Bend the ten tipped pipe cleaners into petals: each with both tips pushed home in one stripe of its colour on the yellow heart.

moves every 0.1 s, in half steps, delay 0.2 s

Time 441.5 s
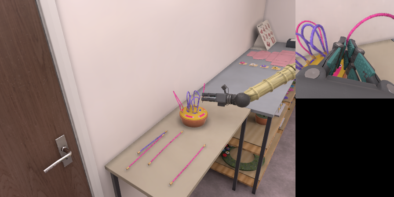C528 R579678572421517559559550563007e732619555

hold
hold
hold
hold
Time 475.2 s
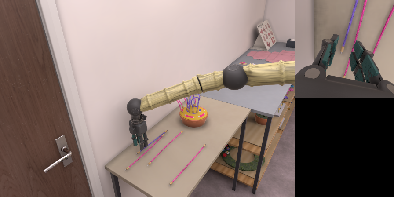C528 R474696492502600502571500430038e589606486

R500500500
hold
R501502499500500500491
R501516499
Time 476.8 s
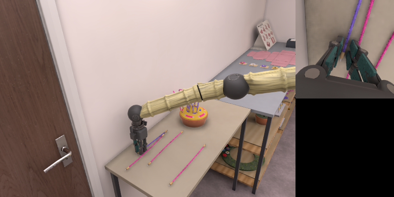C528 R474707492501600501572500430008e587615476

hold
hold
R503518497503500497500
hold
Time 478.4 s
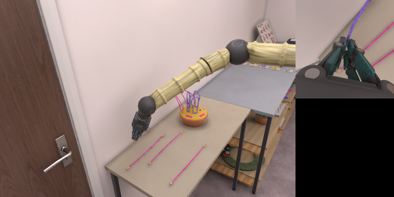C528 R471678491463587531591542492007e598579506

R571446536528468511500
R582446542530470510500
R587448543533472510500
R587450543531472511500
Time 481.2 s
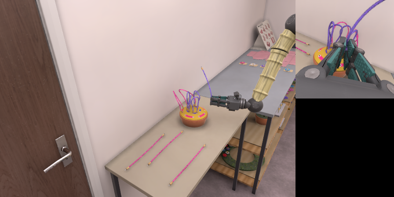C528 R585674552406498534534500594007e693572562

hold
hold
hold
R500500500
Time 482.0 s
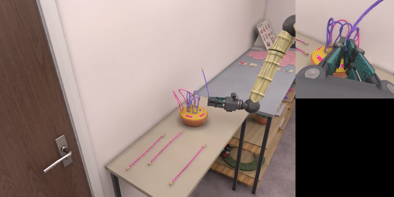C528 R583675553406498534534500594007e691573562

R451518513
R455520512501502499500
R470516507e465512493
R486512503e479508496
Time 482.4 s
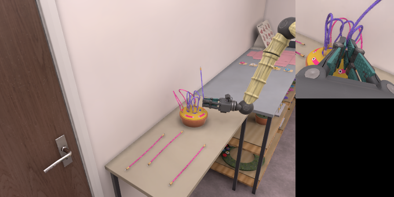C528 R573679556406498534534500594007e683577561

R494508500e490504499
R499504499
R501508499
R501510499
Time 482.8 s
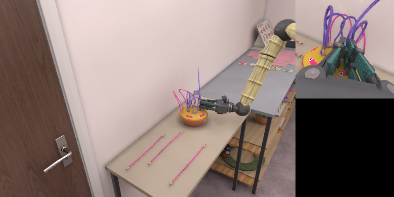C528 R571681556406498535535499594007e680578560

R500514500
R499516501
hold
R499510501
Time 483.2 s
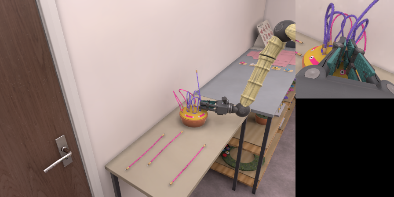C528 R571682556406497535535499594007e679579560

hold
hold
R499518501497500494500
R499526501499500493500
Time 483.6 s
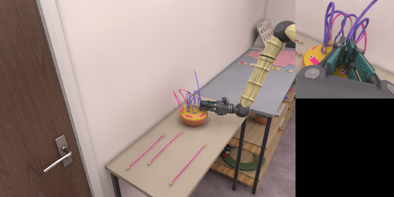C528 R571682556406497535535499594007e679580560

R499532501499500493500
R499538501497500492500
R501536501
hold
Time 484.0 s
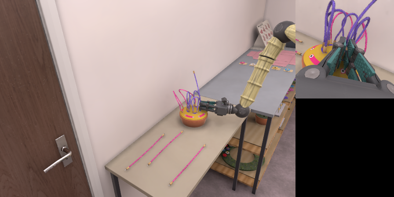C528 R571684556406498535535499594007e678581560

hold
hold
R504514499499500496500
R504502499500500500510
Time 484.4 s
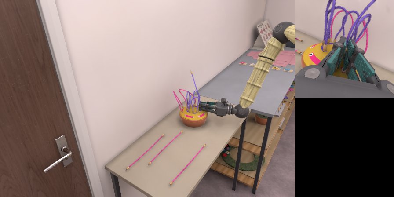C528 R571684556406498535535499594007e678581560

R504500499500500500503
R503496500499500499500
R497476500
R493456501
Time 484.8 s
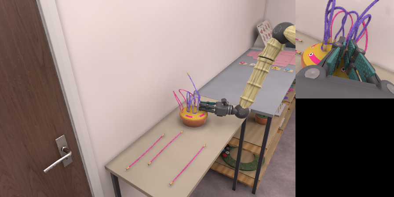C528 R571684556406497535535499594010e678581560

R494466500
hold
hold
R500500500500500500490
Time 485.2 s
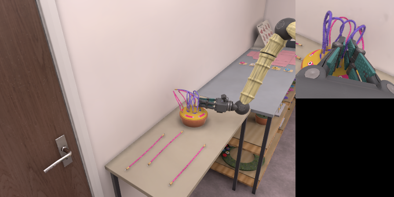C528 R570678556406498535535500594010e681576561

hold
hold
hold
hold
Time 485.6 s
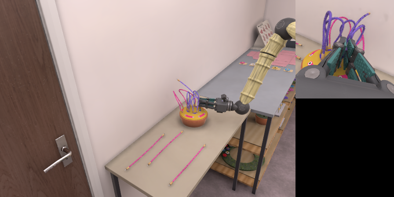C528 R570678556406498535535500594006e681576561

hold
hold
hold
R499500499
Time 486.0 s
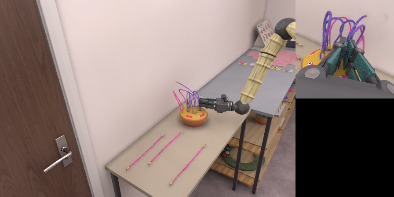C528 R570678556406498535535500594006e681576561

hold
hold
hold
R499510499500500497500
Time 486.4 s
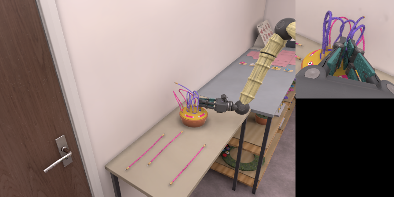C528 R570678556406498535535500594006e681576561

R499522499499500496500
R501530499497500494500
R503536500
R501536501497500492500
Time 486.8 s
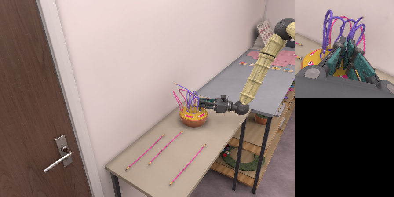C528 R570679556406497535535499594006e680577560

R501536501
hold
hold
R506518500497498497500
R506504500499498499500
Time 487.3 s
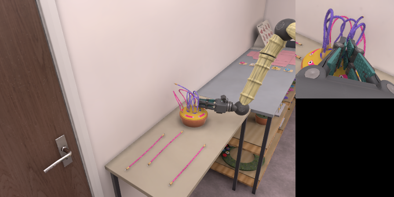C528 R570679556406498535535499594006e679577560

R503494500500500500500
R503496497
R500506497500500497500
R499516499499500496500
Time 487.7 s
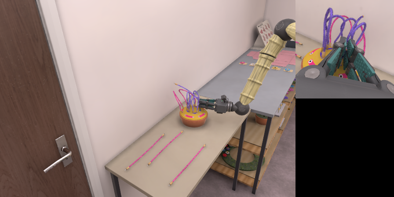C528 R571679556406498534534499594006e681577561

R501522499497500494500
R503528500e486502497
R503528500e489506497
hold
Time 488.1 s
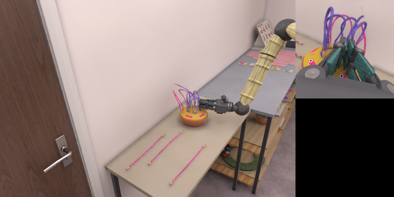C528 R570680556406498534534499594006e679577560

hold
hold
R501514499
R501502499497500492520
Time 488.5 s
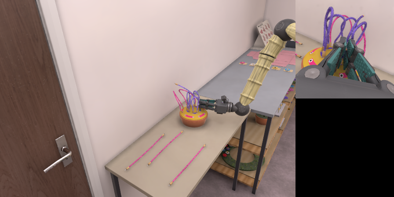C528 R570680556406497534534499594006e679578560

R501500499
hold
hold
R503498497
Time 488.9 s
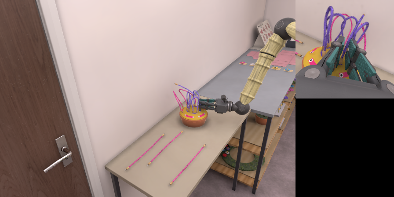C528 R571680556406501534534499594026e680576560

R518498493499500499500
R534496488497500497510
R545484485494502494500
R548470485493504490531
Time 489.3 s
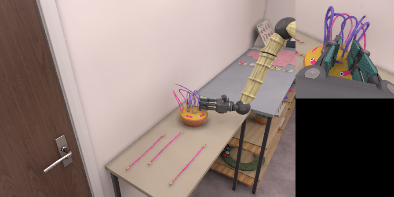C528 R575680555406503535535500594029e683574561

R535452490489504486500
R521436496486504483500e551416494
R506418503484506482500e545400485
R492408509484506482500e538394478
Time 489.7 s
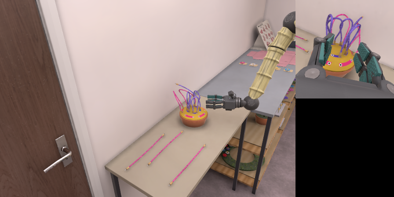C528 R582672553408513537537504593060e695561561

R482404513486506483500e525392471
R476406516486508483500e512388465
R468418519483508480500e490388456
R456432525483510478500
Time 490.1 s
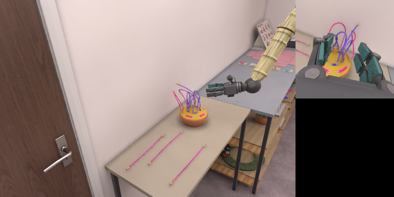C528 R580652555412529538542510590060e701537555

R444460532483512478500e439414451
R434488536483512478500e430448463
R428510539483512478500e409464464
R428522539484510479500e388468457
